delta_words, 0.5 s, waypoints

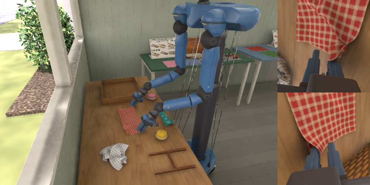R -76 902 1426, -62 77 -14, -75 -64 -17, 18. L -7 901 1093, -63 77 -14, 75 64 16, 18. Base. Camera 929, -1 48 88, 100 2 0

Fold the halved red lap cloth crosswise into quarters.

R right 24 up 14 away 7 tipright 2 L right 25 up 11 near 3 tipaway 1 tipright 2 B500500500
